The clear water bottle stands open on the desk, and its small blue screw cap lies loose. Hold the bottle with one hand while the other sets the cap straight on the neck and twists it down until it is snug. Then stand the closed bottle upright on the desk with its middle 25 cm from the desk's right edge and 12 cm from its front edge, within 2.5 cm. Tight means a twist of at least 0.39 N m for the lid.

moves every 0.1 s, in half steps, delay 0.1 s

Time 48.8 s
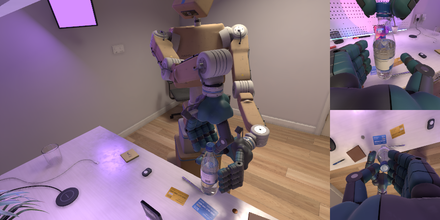C526 R530594373500600500444500583020t500472680i543518684m514518684r486518684l457518684e505546451 L534626375415517451450500587094t500561680i543442683m514442683r486442683l457442683e600591488

R499452506t500522492i500490496r500488495l500490496e507434496 L502454508e501444484
R500458508t500523491m500488495e505436497 L502458508e501442484
R500454508e505436497 L499454506e501442484
R500456508i500490496l500490496e507436496 L499456506e500442482
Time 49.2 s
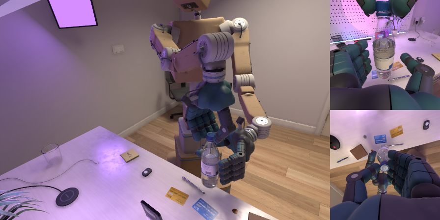C526 R531584373500600500444500583020t500473680i543518683m514518683r486518683l457518683e505536451 L534616375415517451450500587094t500561680i543442683m514442683r486442683l457442683e601582488

R500454508e507436496 L500454508e501444484
R500452508e507434496 L502452508e501444484
R500456508e507434496 L502454508e500440482
R500454508e507432496 L500454508e500440482
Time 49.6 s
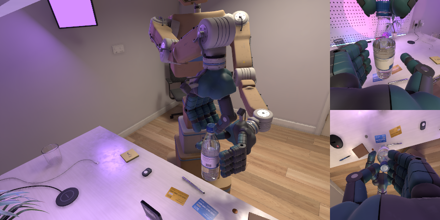C526 R531575373500600500444500583020t500473680i543518683m514518683r486518683l457518683e505527451 L534607374415517451450500587094t500561680i543442683m514442683r486442683l457442683e600573488

R500454508e507432496 L499454506e500440482
R500452508e507434496 L499454506e500442482
R500454508e507434496 L502454508e500442482
R500454508e507432496 L502452508e500442482
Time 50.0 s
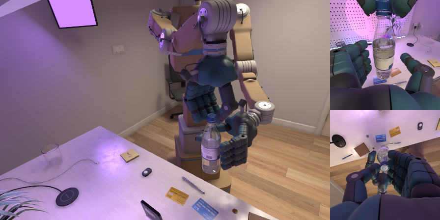C526 R531566373500600500444500583019t500473680i543518683m514518683r486518683l457518683e505518451 L534599374415517451450500587094t500561680i543442683m514442683r486442683l457442683e600564488

R500454508e507434496 L502454508e500442482
R500460508e507438496 L500460508e499440478
R500470508e507442496 L500470508e498438474
L501482506e499456476
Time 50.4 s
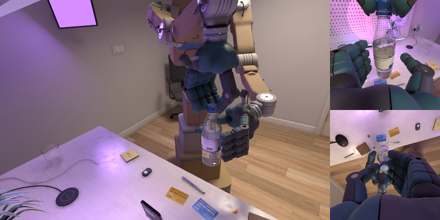C526 R530557373500600500444500583019t500473680i543518683m514518683r486518683l457518683e505509451 L534590375415517451450500587094t500561680i543442683m514442683r486442683l457442683e600555488

L501490506e500476480
L502494508e501484484
hold
hold
